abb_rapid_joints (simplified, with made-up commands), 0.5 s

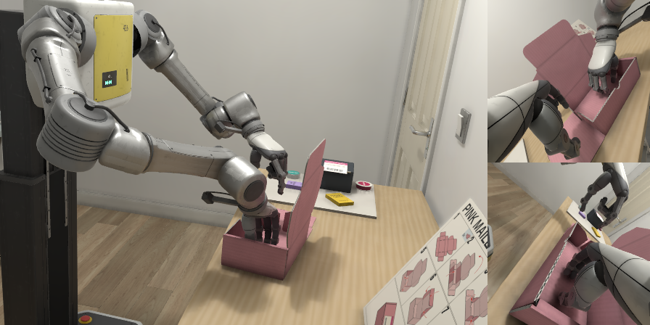R joints 47 59 -68 106 82 -38 -37, 591 -198 20, 15 1 -99, 14 99 3, 35, tips 14 25 134, 25 75 135, 7 76 135, -11 76 131. L joints 36 27 -57 118 13 -73 47, 572 -17 110, 15 -10 -98, -84 52 -18, 43, tips 12 -11 131, 16 -92 134, 6 -47 80, -11 -43 71. Torso joints 811. Base. Camera 753 -1254 559, -19 94 -30, 97 23 9
T_ROB_R: MoveAbsJ [46.7,59.2,-68.2,106.4,82.2,-37.6,-36.6], v10, fine, tool0;
T_ROB_R: g_MoveTo 34.6;
T_ROB_R: Set_thumb [14.4,24.9,134.0];
T_ROB_R: Set_index [24.7,75.3,135.4];
T_ROB_R: Set_middle [6.7,76.1,135.3];
T_ROB_R: Set_ring [-11.4,76.3,130.9];
T_ROB_L: MoveAbsJ [36.3,27.4,-57.3,118.3,13.4,-73.2,47.3], v10, fine, tool0;
T_ROB_L: g_MoveTo 42.7;
T_ROB_L: Set_thumb [12.4,-11.0,131.1];
T_ROB_L: Set_index [16.5,-92.3,133.6];
T_ROB_L: Set_middle [6.2,-47.5,79.9];
T_ROB_L: Set_ring [-10.7,-43.5,71.4];
Set_torso [811.5];
Set_base [0.0,0.0,0.0];

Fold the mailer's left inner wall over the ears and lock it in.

T_ROB_R: MoveAbsJ [46.2,58.3,-68.8,105.3,81.3,-37.3,-36.6], v20, fine, tool0;
T_ROB_R: g_MoveTo 43.0;
T_ROB_R: Set_thumb [13.5,23.1,134.3];
T_ROB_R: Set_index [25.7,89.2,137.4];
T_ROB_R: Set_middle [6.6,75.8,135.2];
T_ROB_L: MoveAbsJ [42.0,41.4,-56.0,114.9,45.0,-53.7,23.3], v150, fine, tool0;
T_ROB_L: g_MoveTo 29.6;
T_ROB_L: Set_thumb [14.6,-18.6,121.9];
T_ROB_L: Set_index [16.2,-82.0,123.3];
T_ROB_L: Set_middle [6.2,-47.5,79.8];
T_ROB_L: Set_ring [-10.8,-42.9,72.1];
Set_torso [810.6];
Set_base [-0.1,0.0,0.0];
